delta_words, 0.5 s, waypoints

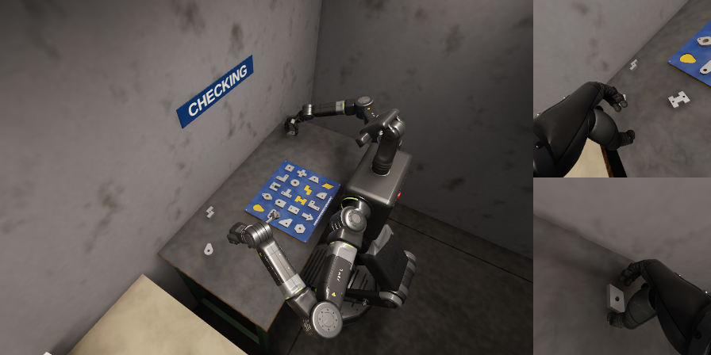R 125 1168 1382, 0 100 0, -65 0 76, 61, tips 15 9 124, 24 85 126, 6 84 125, -10 41 66, -22 39 60. L -113 983 523, 0 100 0, 73 0 -68, 44, tips 15 -17 124, 24 -76 125, 7 -76 125, -10 -40 66, -21 -39 59. Base. Camera 2050, -2 76 65, 100 3 0

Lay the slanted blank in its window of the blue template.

R down 14 near 2 tipaway 0 close 23t500513500i500488500m500487500r500500500l500500500 L right 0 close 1t500501500m500500500r500500500l500500500 B500500500
